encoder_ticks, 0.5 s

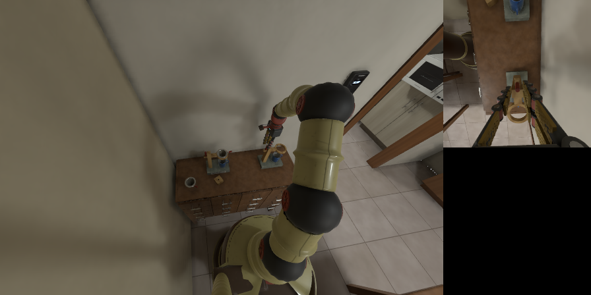R joints 18 23 23 90 -1 43 70, 608 -187 249, 1 -1 -100, 100 4 1, 27. Torso joints 398. Camera 54 180 1020, 59 -7 -81, -11 -99 0
2251,2315,2309,3067,2041,2538,2850,27,398

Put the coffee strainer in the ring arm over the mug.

2190,2220,2335,3169,2141,2517,2953,34,398
